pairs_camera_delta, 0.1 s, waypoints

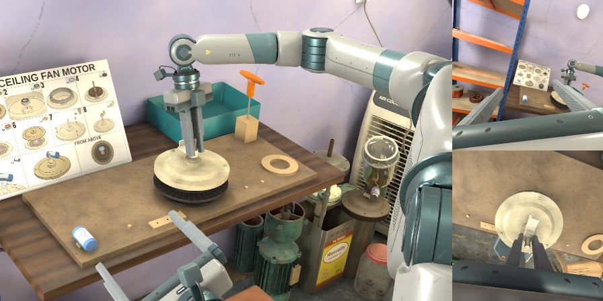R -80 -3 1584, 10 94 32, 67 -30 68, 23. L -134 150 969, -54 -39 75, 78 -56 28, 128. Base. Camera 920, 10 -87 -48

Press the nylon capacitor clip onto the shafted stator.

R: position x=-1 y=+14 z=+8 rotation rx=+0.1 ry=-0.4 rz=-0.4 grip=-11 | L: position x=+0 y=+0 z=+0 rotation rx=+0.1 ry=+0.0 rz=+0.0 | base forward=+0 left=+0 turn_left=+0.0
